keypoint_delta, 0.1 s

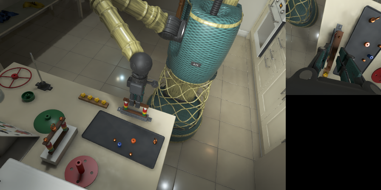R 48 704 575, 0 100 0, -31 0 -95, 30. Base. Camera 818, 8 75 66, 99 -11 0

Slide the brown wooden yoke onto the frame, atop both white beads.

R501499500500501504498500495 B500500500
